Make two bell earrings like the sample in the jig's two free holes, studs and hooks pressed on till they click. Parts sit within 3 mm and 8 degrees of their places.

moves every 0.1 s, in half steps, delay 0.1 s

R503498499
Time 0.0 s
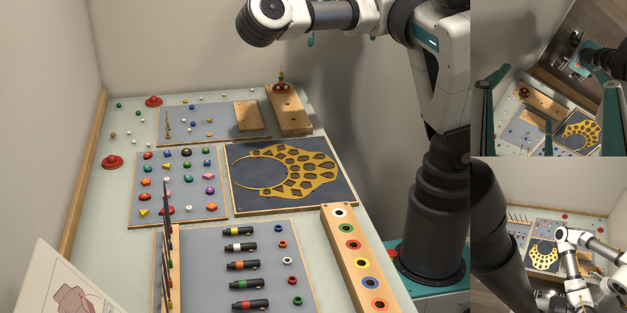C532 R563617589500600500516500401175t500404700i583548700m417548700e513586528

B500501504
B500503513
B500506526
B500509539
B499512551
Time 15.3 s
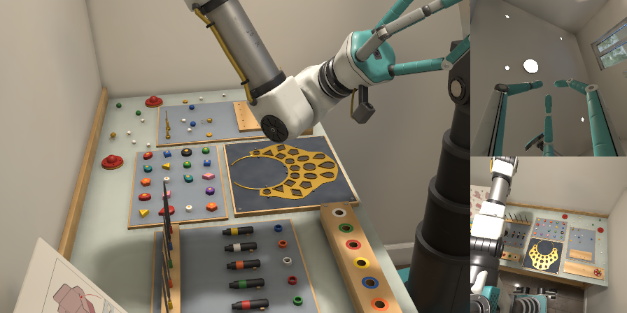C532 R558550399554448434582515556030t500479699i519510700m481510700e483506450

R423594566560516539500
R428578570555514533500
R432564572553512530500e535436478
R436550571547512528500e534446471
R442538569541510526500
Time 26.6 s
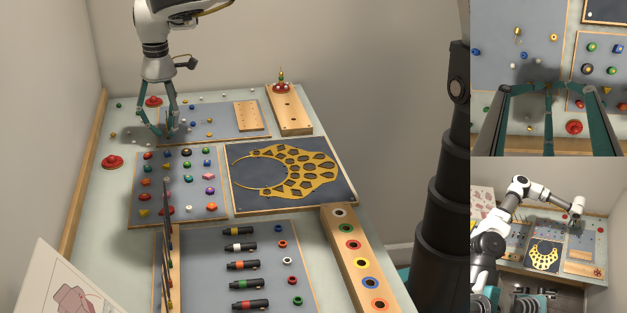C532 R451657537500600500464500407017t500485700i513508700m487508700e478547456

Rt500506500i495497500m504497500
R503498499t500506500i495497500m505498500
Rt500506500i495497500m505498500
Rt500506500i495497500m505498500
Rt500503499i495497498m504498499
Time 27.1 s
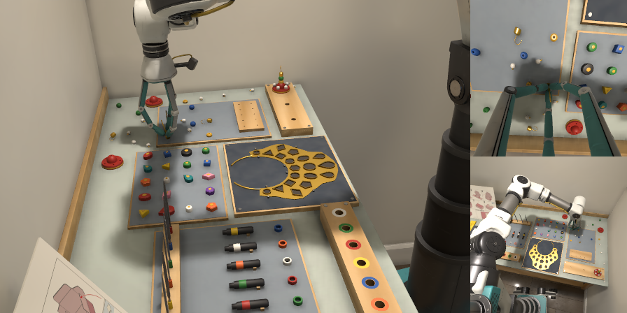C532 R451657537500600500464500407004t500493700i507504701m492505700e478547456

Rt500507497i490494495m509495496
Rt500509496i488493494m511493495
Rt500508496
Rm511494495
hold
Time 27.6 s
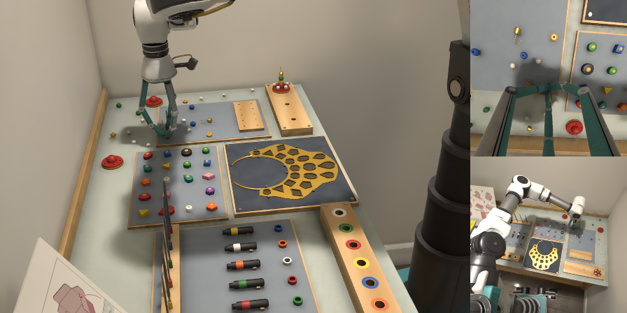C532 R451657537500600500464500407001t500494699i506504700m493504700e478547456

hold
R504470500
R513446501
R553434507
R601442513
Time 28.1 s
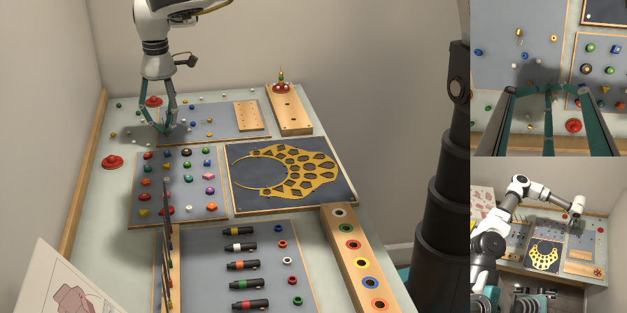C532 R453652537500600500464500407001t500494699i506504700m493504700e478544455

R645458520
R667472525
R680484526
R683490527
R684490526
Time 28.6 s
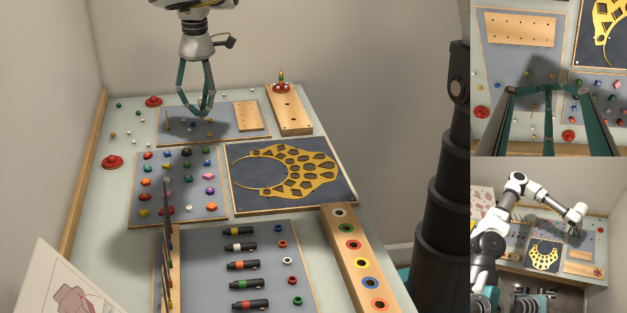C532 R485646542500600500464500407001t500494699i506504700m493504700e478545455

R682490525
R680492526500498500500
R675496526e513580564
R659504524e518586566
R635514518
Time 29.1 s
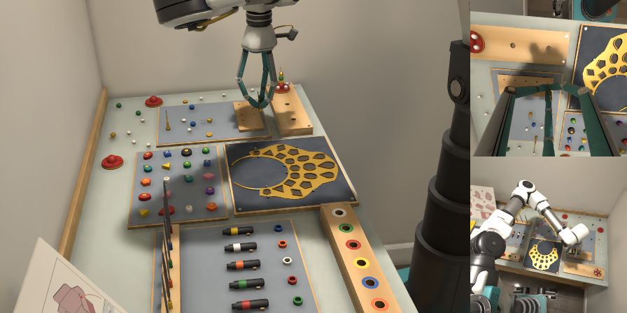C532 R517645547499600500465500406001t500494699i506504700m493504700e480559467

R591528511
R552538506
R522532500
hold
hold
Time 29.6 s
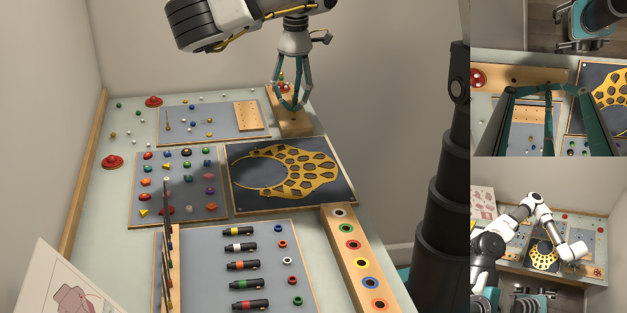C532 R532651549500600500465500406001t500494699i506504700m493504700e483568474

R503500499
Rt500507498
hold
hold
R502498501499500502500
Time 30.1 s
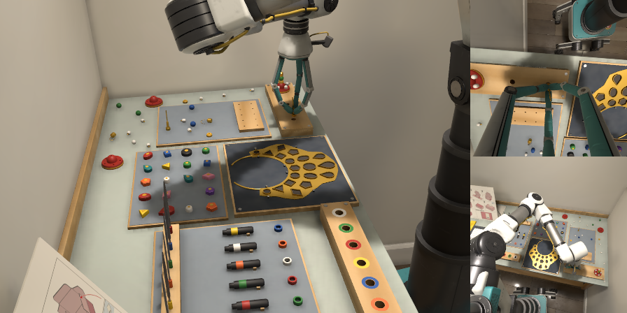C532 R532652549500600500465500406001t500494699i506503700m493504700e483568473

R505502504489500511500
R509506510479500520500
R511508509479500520500
R508508507
R504508500
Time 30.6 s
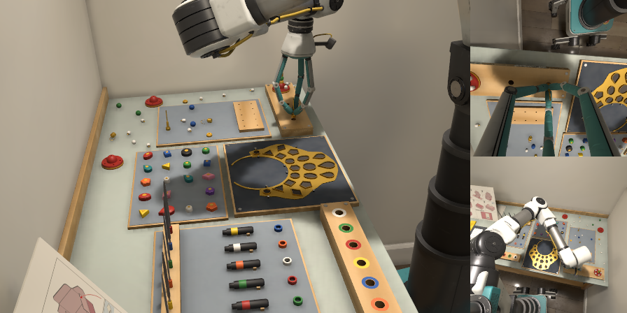C532 R533653550491599490466487407001t500494699i506503700m493504700e487575483

R502508496
R501510498
R503510499
R503510499
R503508499
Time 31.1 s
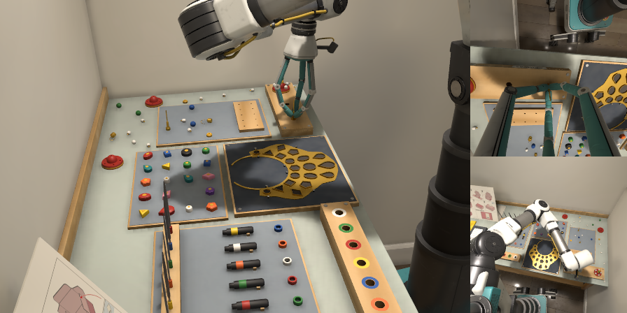C532 R532655550490599489466487407001t500494699i506503700m493504700e487576483

hold
hold
hold
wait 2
R503500499
hold
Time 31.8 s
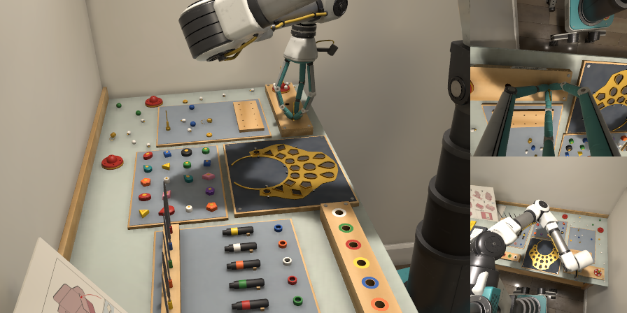C532 R532656550490599489466487407001t500494699i506503700m493504700e487576483

hold
Rt500503499i494497498m506497498
Rt500499500i500500501m500500501
Ri501500500m499500500
Rt500498500i501501500m499501500
Rt500498500i502501499m499501499
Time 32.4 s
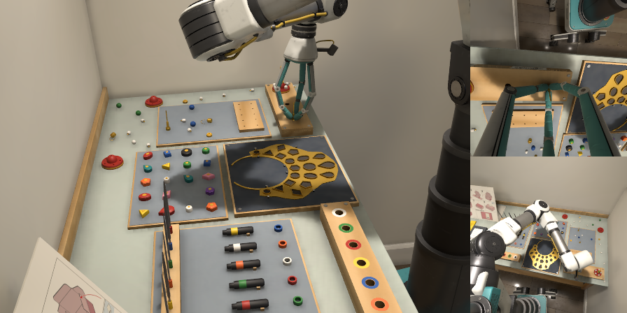C532 R532656550490599489466487407004t500493699i507504700m491505700e487576483

Rt500497500i503501500m498501499
Rt500490501i508504500m493504500
Rt500488501m494503500
Rt500488501i505503500m497502500
Rt500490501
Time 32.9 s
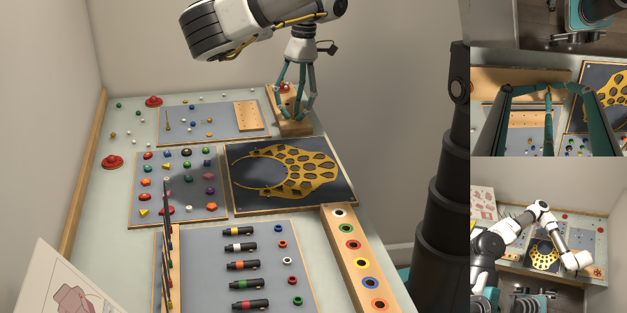C532 R532656550490599489466487407021t500485698i515509700m485508700e487576483

Rt500492501
Rt500493502i499500500
hold
Rt500495502
Rt500495502
hold
R502498501t500495502
R502480501t500496502
R502460501
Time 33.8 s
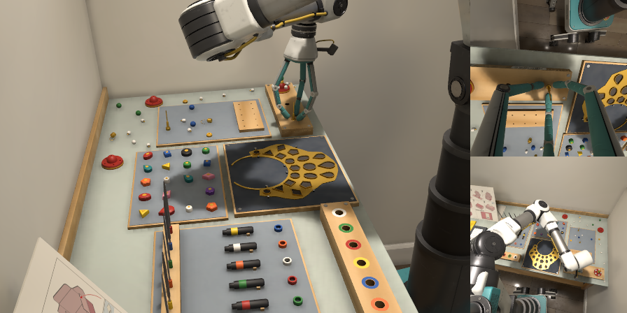C532 R532655550490599490466487407024t500478701i515509700m485508700e487575483

R503448499t500500501
R503446499t500504499
R503462497t500504499
Rt500503499
hold
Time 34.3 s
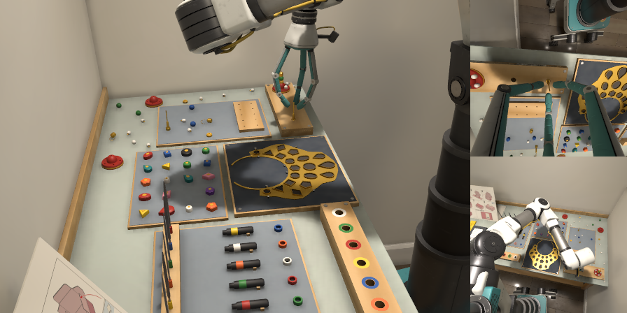C532 R532647550490599490466487407022t500482700i515509700m485508700e486572484

hold
hold
Rt500495500i505503500m495503500
Rt500489500i510506500m490506500
Rt500485500i514508500m486508500
Rt500484500i515508500m486508500
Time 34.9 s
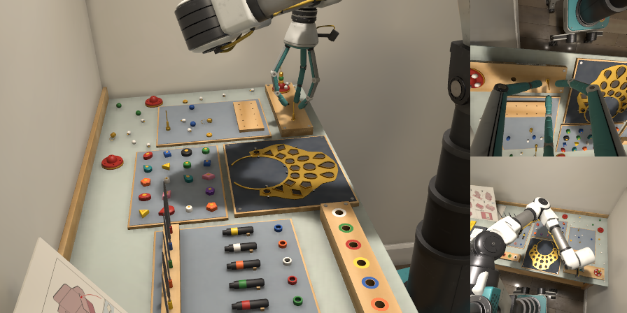C532 R532647550490599489466487407050t500468700i527516700m473516700e486572484

Rt500484500i515508500m486508500
Rt500484500i515508500m485509500
Rt500484500i515509500m485509500
Rt500483500i514509500m485509500
Rt500483500i514509500m485508500
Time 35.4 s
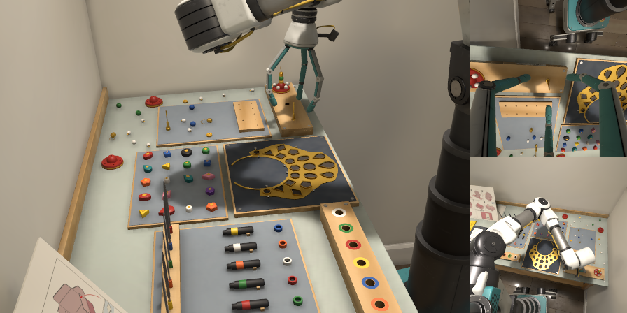C532 R532647550490599489466487407106t500440700i551530700m449530700e486572484

Rt500483499i516509499m484509499
Rt500491501i512507500m488507500
Rt500494502i519511497m482511497
Rt500494501i523513493m477513493
Rt500491500i523513492m478513492
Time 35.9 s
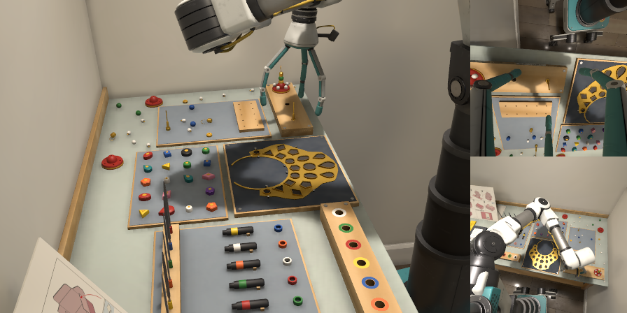C532 R532647550490599489466487407164t500423701i582547695m419547695e486572484

Rt500490500i517509494m484509495
Rt500491500i511506497m490506497
Rt500491499i508505497m492505498
Rt500490498i508505497m492505497
Ri508505497m492504497
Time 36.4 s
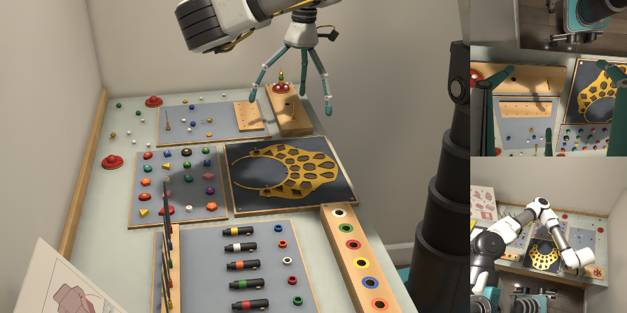C532 R532647550490599489466487407175t500406700i601558689m400558689e486572484

Ri507504497m492504497
Rt500499500i508504496m493504496
Ri508504495m493505496
Ri507504496m493504496
hold
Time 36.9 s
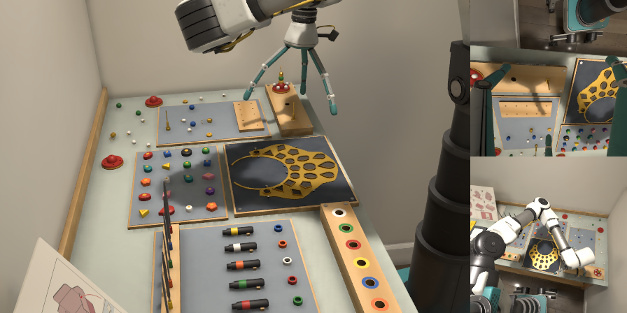C532 R532647550490599489466487407175t500404699i614566682m387565682e486572484

Rm497501498
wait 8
R494480510
R482460523501500498500e496488500
R465434544
R450420559502500496500
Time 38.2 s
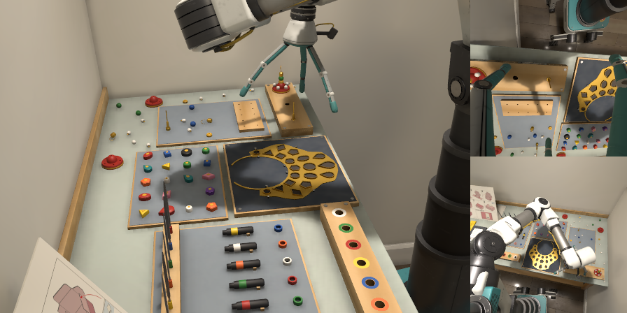C532 R531644552491599490466487407175t500404699i614566682m386566681e486571485

R433420580502500496500
R419434597502500496500
R410468610502500494500
R408504614502500494500
R416546604502500494500e525520551
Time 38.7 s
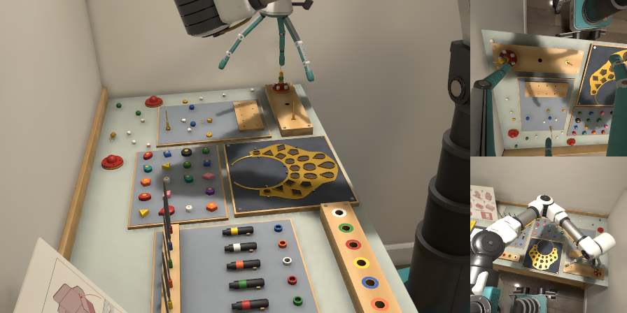C532 R516632571494599490466489407175t500404699i614566682m386566681e486566494

R428576587503502497500e529534544
R446594562
R463594543503502499500
R479580524
R491560511
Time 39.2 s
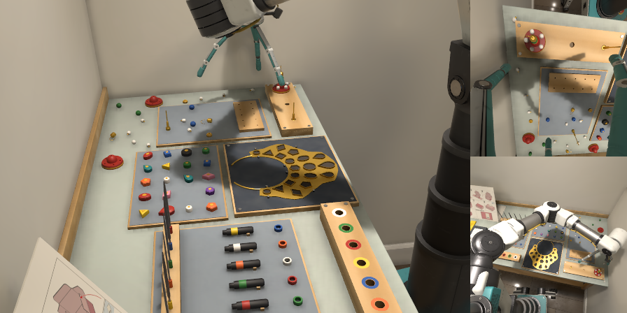C532 R502649587497600491464490407175t500404699i614566682m386566681e492572502

R499536502
hold
hold
hold
hold
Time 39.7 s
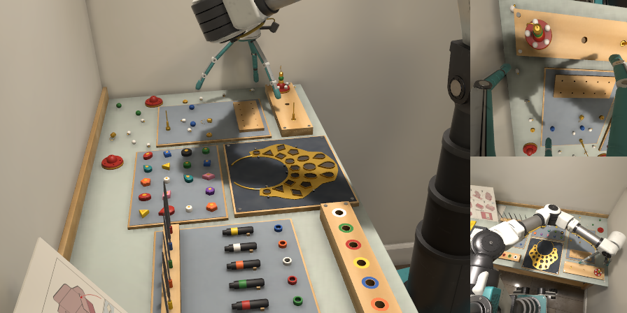C532 R502654587497600492464491407175t500404699i614566682m386566681e492574502

R503508497
R502520496
R502528494
R503526497
R503520497
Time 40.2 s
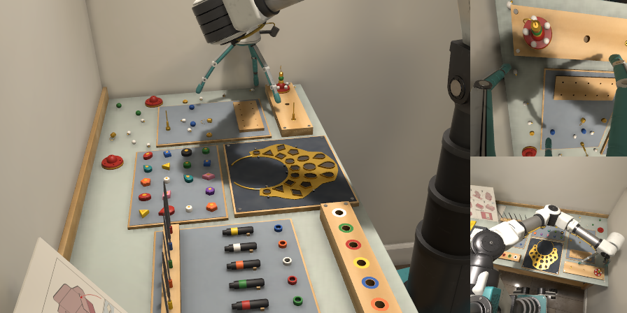C532 R502658587497600492464491407175t500404699i614566682m386566681e493575502

R501512498
R498506495
R491502490
R485498483
R479498478
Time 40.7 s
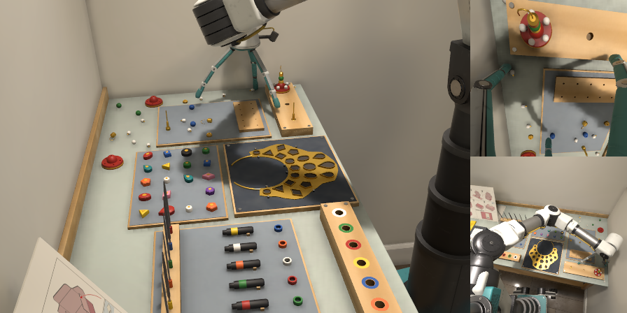C532 R500660585497600492464491407175t500404699i614566682m386566681e492575501

R477496478
R479498478e491500475
R483496482
R488496487
R496492494
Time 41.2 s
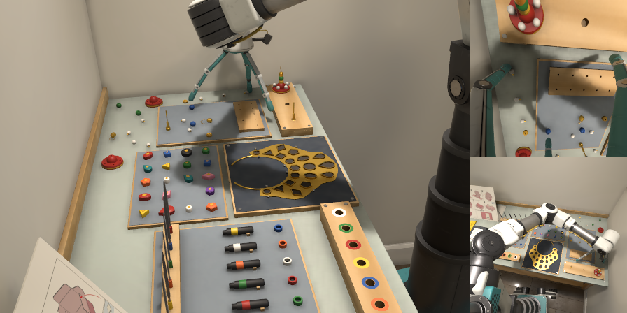C532 R496660582497600492464491407175t500404699i614566682m386566681e491575497

R501488498
R504478500
R504470500
R503466499
R503468499
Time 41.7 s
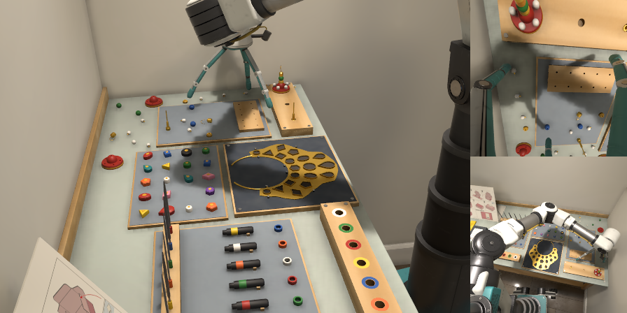C532 R496655582497600492464491407175t500404699i614566682m386566681e490573497

hold
R503488499
hold
R503496499
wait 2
R497488503503508499500
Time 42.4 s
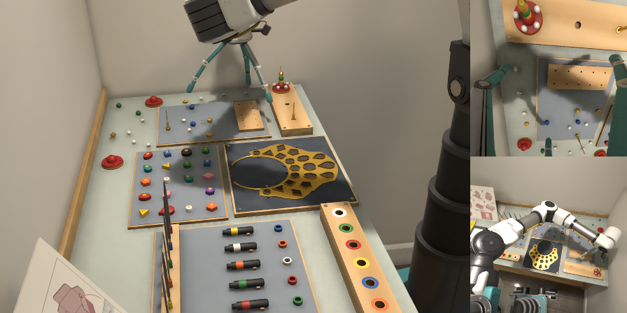C532 R496654582497600492464491407175t500404699i614566682m386566681e489572497

R487478510503520497500
R475480520506542496500
R465488529509562493500
R459500533509570493500
R459508531511566494500e501498507
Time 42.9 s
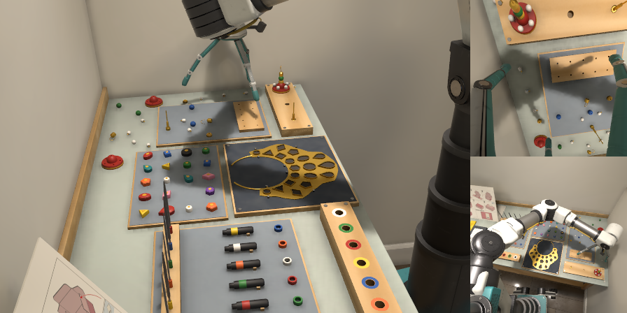C532 R490652587499600497435497424175t500404699i614566682m386566681e488569497

R472518521508548497500
R485526511505530498500
R497522503
hold
R503504499
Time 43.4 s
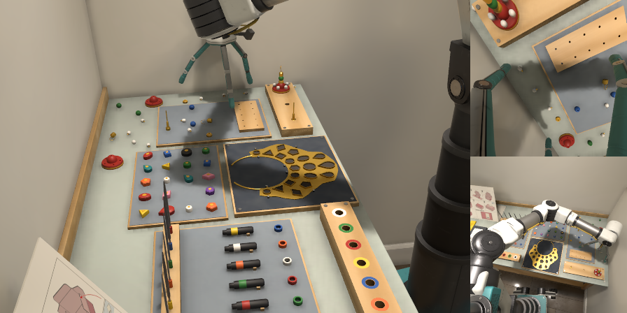C532 R487656589501600500422500437175t500404699i614566682m386566681e489570498

hold
hold
hold
R501508498
R500518500
R500526500
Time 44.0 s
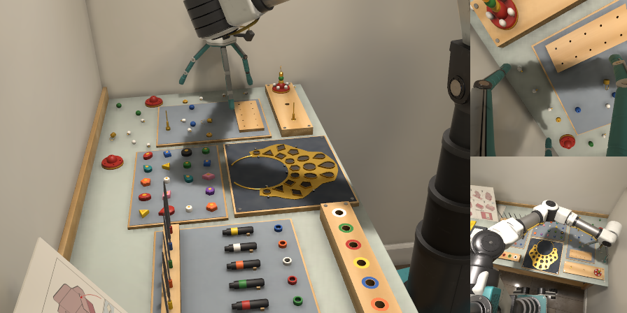C532 R487657589500600500423500437175t500404699i614566682m386566681e490571498

R502524501
R501520498
R502512496
R498506495
R497500492
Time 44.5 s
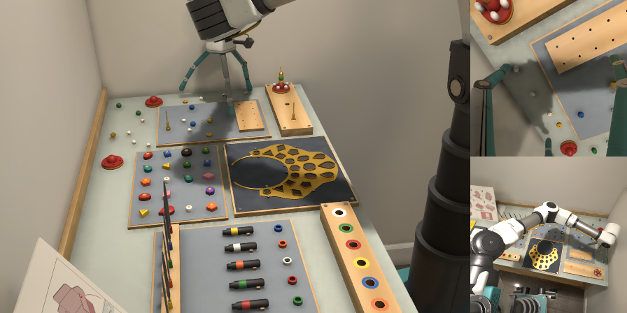C532 R487662589500600500423500437175t500404699i614566682m386566681e490572499

R490498487
R487496484
R484496481
R485496483
R489496485
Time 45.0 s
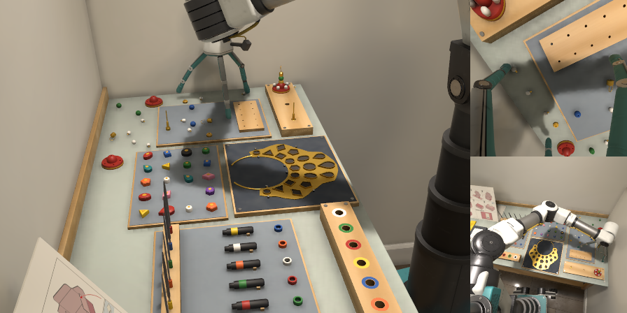C532 R484662587500600500423500437175t500404699i614566682m386566681e489571496

R492496488
R497492492
R501488498
R504478502
R506470502e498498499
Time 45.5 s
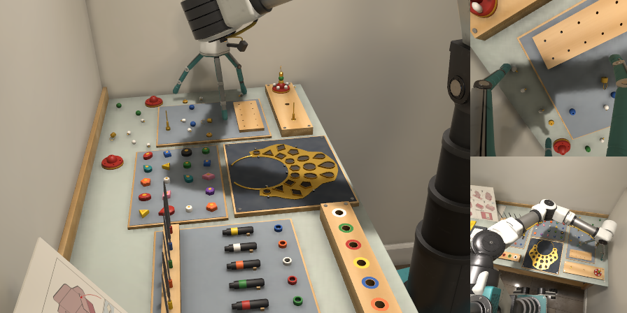C532 R482661585500600500423500437175t500404699i614566682m386566681e488570495

R504466500
R504468500
R503478497
R503486499
hold
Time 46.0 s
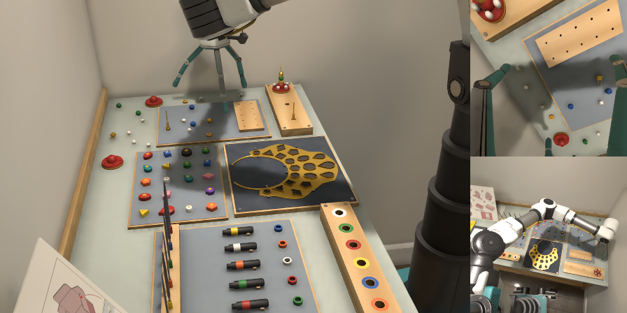C532 R483656586500600500423500437175t500404699i614566682m386566681e487569494

hold
hold
R511480500499498502500
R527464502499496502500
R562456508498490504500
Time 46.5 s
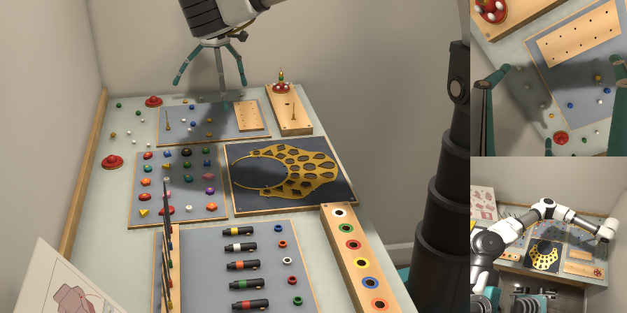C532 R484654586500600500423500436175t500404699i614566682m386566681e487569495

R599460512497484503500
R631470519494478504500e523520540
R646478523493474506500e533530552
R652488523493472506500e542536560
R647494521493474506500e545534564
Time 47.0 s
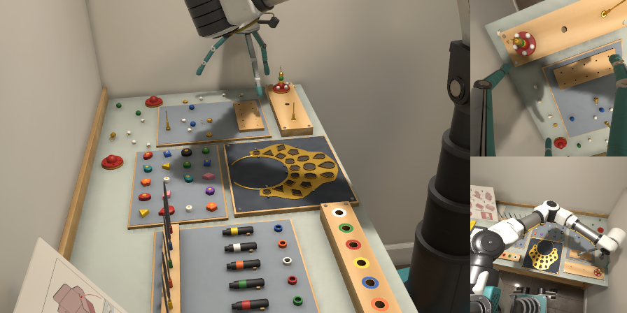C532 R508648590497600496433495426175t500404699i614566682m386566681e491572502

R631504519496478505500e546534558
R609516514496482505500
R572528510
R540534503
R515528500
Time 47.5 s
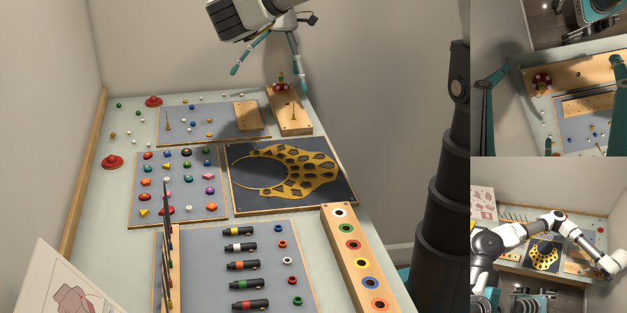C532 R528653593495600493443491418175t500404699i614566682m386566681e499578511

hold
hold
hold
hold
R501508492
R504518484
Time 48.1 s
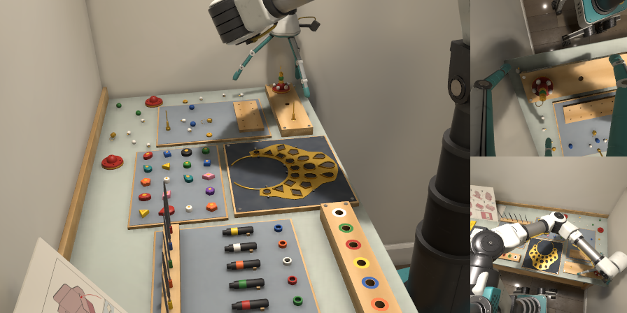C532 R528654592495600493443491418175t500404699i614566682m386566681e500579511

R504526484
R505526489
R502520494
R501514498
R494506500
